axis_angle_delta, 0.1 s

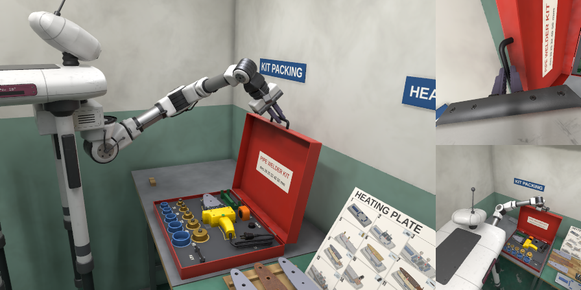R 795 -355 404, 64 -11 -76, -75 14 -65, 10. Base. Camera -6 -1250 676, 49 82 -30, 86 -51 1

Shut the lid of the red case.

position: -2.5 0.4 0.5; rotation: 0.06 1.00 -0.02 1.6; gripper: 0.7
base: 0.0 0.0 0.0
